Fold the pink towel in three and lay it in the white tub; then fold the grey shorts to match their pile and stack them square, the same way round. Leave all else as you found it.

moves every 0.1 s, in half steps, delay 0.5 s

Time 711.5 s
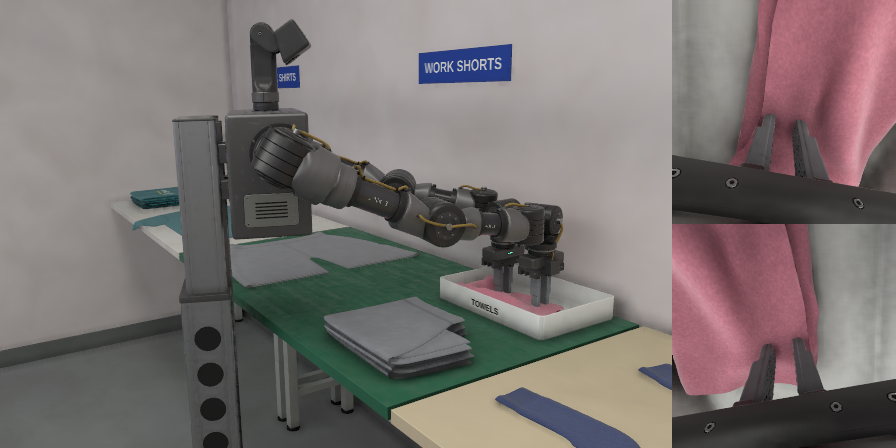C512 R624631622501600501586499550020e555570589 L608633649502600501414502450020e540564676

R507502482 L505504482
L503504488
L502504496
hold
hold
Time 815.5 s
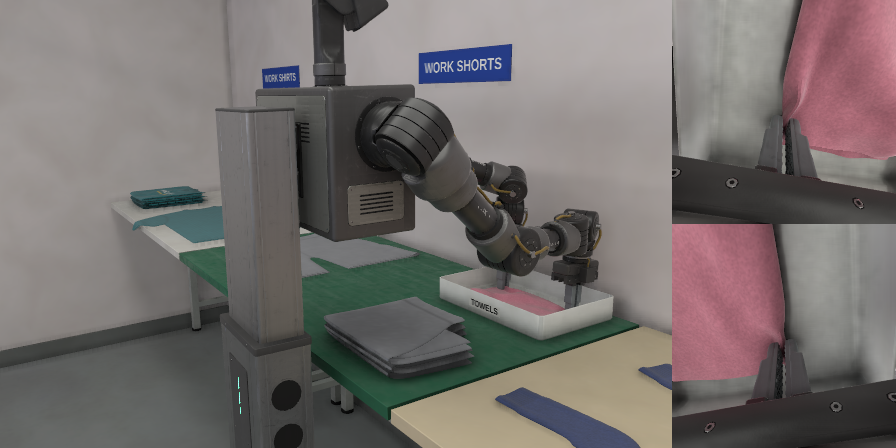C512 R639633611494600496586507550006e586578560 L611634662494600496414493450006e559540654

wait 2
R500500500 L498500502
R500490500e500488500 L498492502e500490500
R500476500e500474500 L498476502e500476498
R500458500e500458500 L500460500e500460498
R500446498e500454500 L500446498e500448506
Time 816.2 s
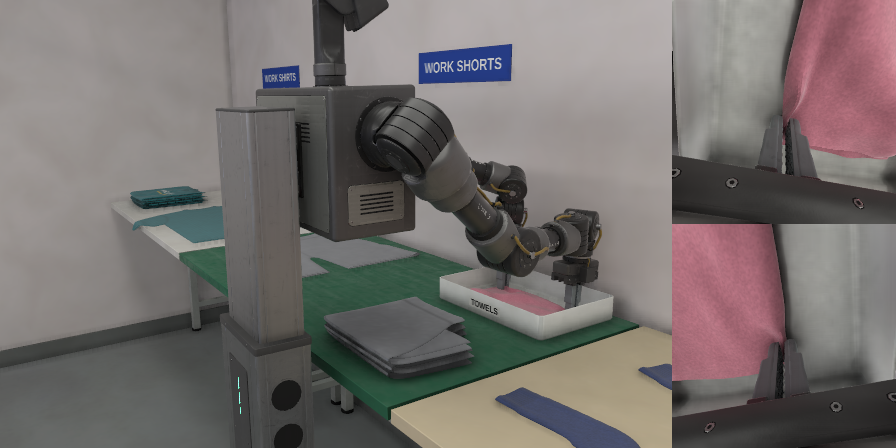C512 R639633611494600496586507550004e586578560 L611633663494600496414493450006e559540654

R500442498e500454500 L498442500e499444510
R500448500e500454500 L498446500e500448508
R500454500e500454500 L500452502e500452502
R500454500e500454500 L500454500e500454500
R500454500e500454500 L500454500e500454500
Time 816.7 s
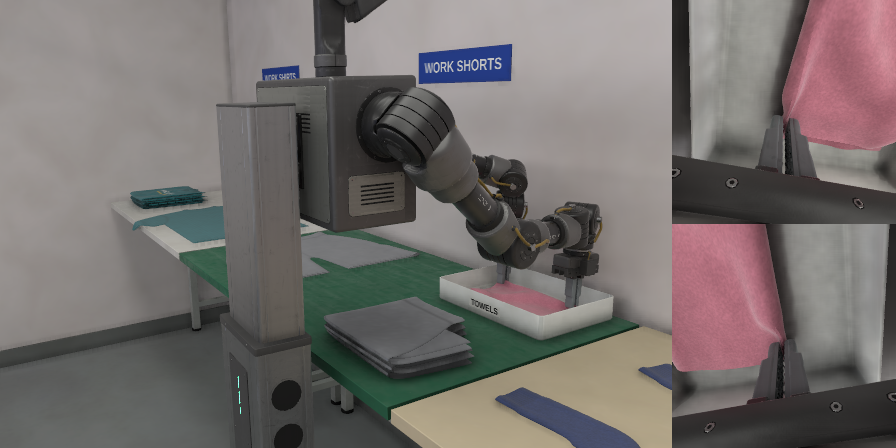C512 R639626611494600496586507551004e586571560 L611627663494600496414493450005e559533655

R498454500e500454500 L498454500e500456500
R498454500e500454500 L498454500e500456498
R500456500e500454500 L498456500e500456498
R500456498e500454500 L500456500e500456498
R500456498e500454500 L500456500e500454498
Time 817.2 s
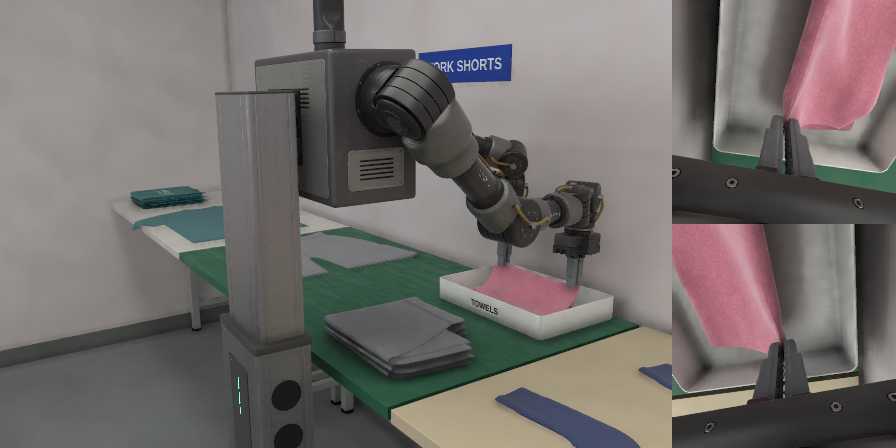C512 R639614611494600496586507550004e586560560 L610615663494600496414493450005e559521656

R500454498e500454500 L500454500e500454498
R500460500e500452500 L500458500e500458494
R500470500e502458498 L498470500e501470488
Re502474498 L498486500e501484490
hold
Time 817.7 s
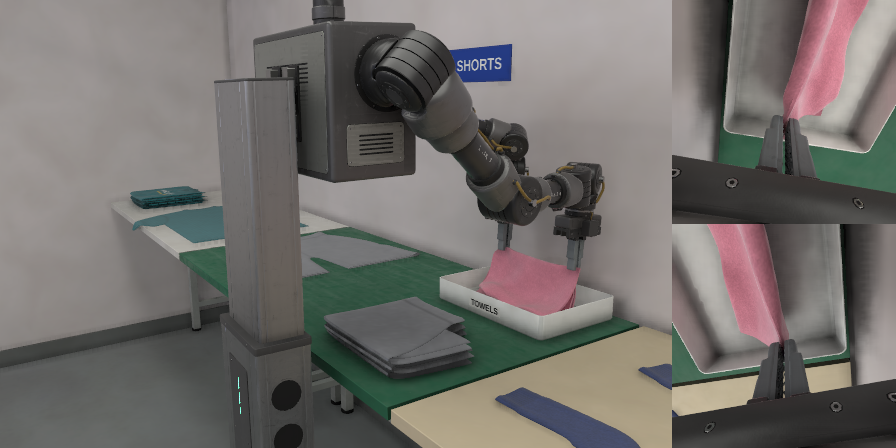C512 R639603611494600496586507551004e586549560 L610604663494600496414493450005e559510656

hold
R500498500
hold
hold
hold
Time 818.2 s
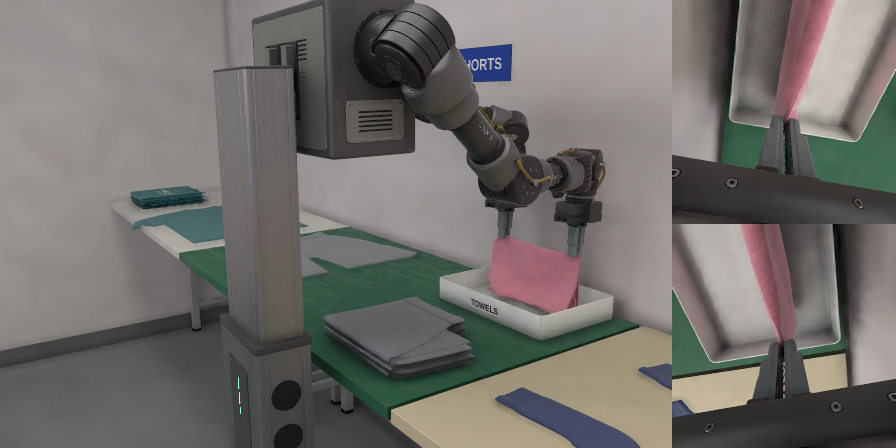C512 R639597611494600496586507551004e586541560 L610598663494600496414493450005e559504654

hold
hold
hold
R496490498502500496500 L490496497502500498500
R492480496504500492500 L488484495504500494500
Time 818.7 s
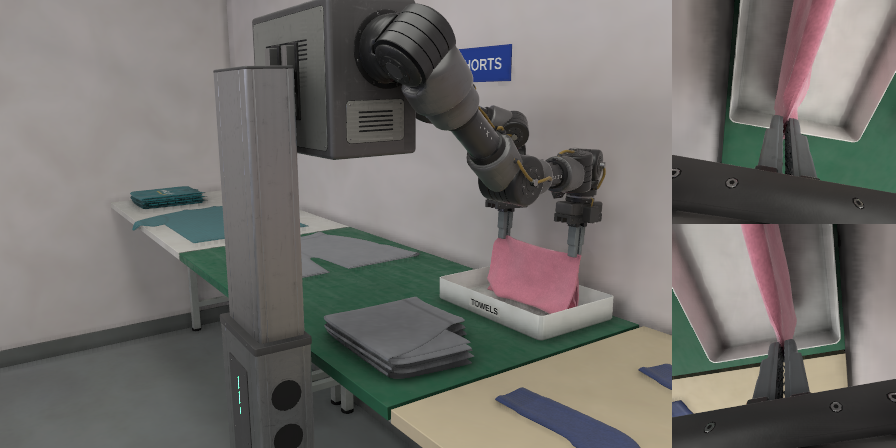C512 R639597611494600496586507551004e586542560 L610598663494600496414493450005e559504655

R486470493507500488500 L488468493507500488500
R484464491507500486500 L484460491507500486500
R483462489507500486500 L481458489509500484500
R485458487509500484500 L479458487509500484500
R483454487511500483500 L479454485511500483500
R479452487511500481500 L477450485511500483500e471468548
R477448487511500479500 L475446485511500481490e476462543
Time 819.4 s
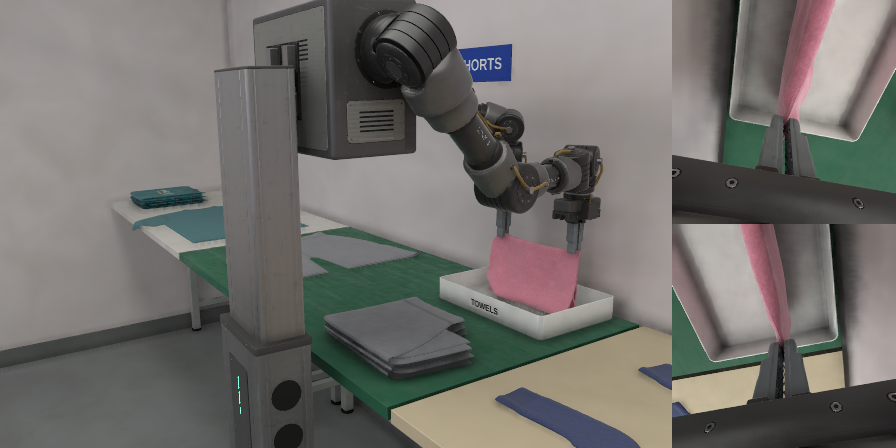C512 R637593610500600500586500551004e581548557 L609594662499600499414499449005e553499670

R475444485513500479500 L473444484513500481500
R475444485513500479500 L473444484513500479500e487456523
R475442485513500479500 L473442482513500479500e491446518
R475444483511500479500e485512483 L473442482513500479500e498432506
R473444482511500481500e477518479 L471440482513500481500e504430496
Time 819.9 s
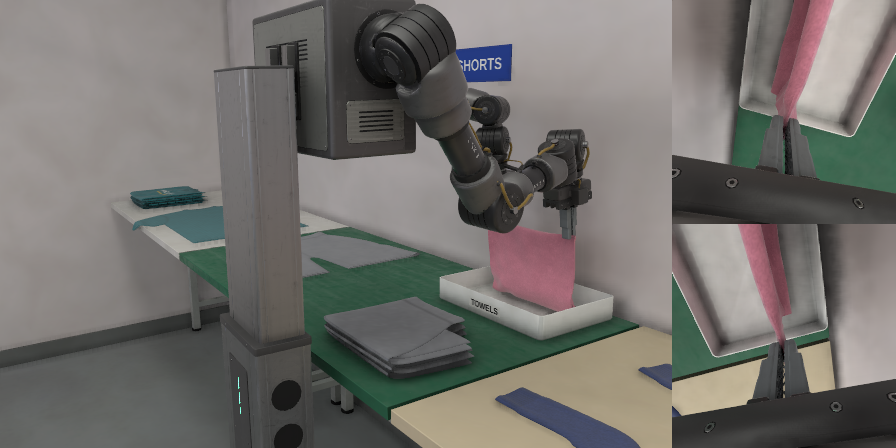C512 R633583608514599508585484550004e572556552 L604583659513599508415515450005e546492684

R471444484513500479500e481518479 L473440482513500481500e509424486
R471444484513500481500e483516477 L473442482513500481500e511428479
R473448484511500481500 L473446482511500481500e516430469
R475448483511500481500 L473448482511500481500e518430461
R475454485511500481500 L475452485511500481500e523428447
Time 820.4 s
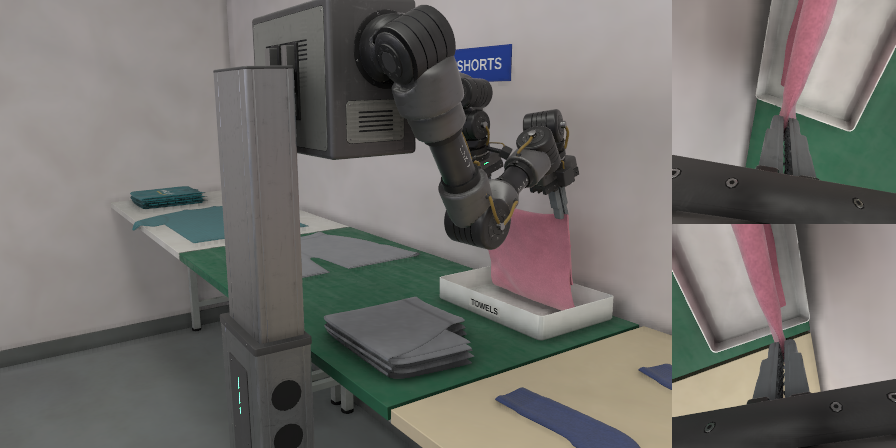C512 R627569604532593518580464547004e566561547 L597570655531593518420536453004e544479687

R475458485511500483500 L475456485511500483500e526428435
R477462485511500485500 L475460485511500483500e528432423
R479466487509500484500 L477466485511500485500e529440415
R481472489507498486500 L481470487509498486500e527450417
R484478491507500490500 L484476491507498490500e520460427
